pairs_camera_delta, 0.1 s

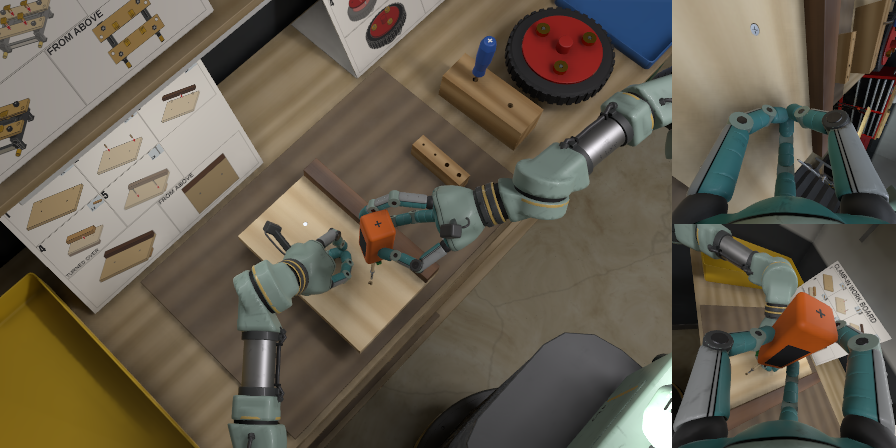R 67 23 1122, -90 30 30, -19 -92 34, 58, tips 0 -19 143, 34 31 148, -31 33 148. L 6 51 1344, 49 -21 85, 22 -91 -35, 0, tips 0 11 145, 3 -1 143, -9 -2 146. Base. Camera 1345, 0 -37 -93

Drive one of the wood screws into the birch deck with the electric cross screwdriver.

R: position x=-1 y=+5 z=+9 rotation rx=+0.0 ry=-0.1 rz=-0.1 grip=-15 thumb thumb_x=+0 thumb_y=+29 thumb_z=-18 index index_x=-10 index_y=-22 index_z=-3 middle middle_x=+8 middle_y=-22 middle_z=-3 | L: position x=+1 y=+2 z=+5 rotation rx=-0.3 ry=+0.4 rz=-0.1 thumb thumb_x=+0 thumb_y=-2 thumb_z=+0 index index_x=+1 index_y=-5 index_z=+1 middle middle_x=+4 middle_y=+1 middle_z=-1 | base forward=+0 left=+0 turn_left=+0.0
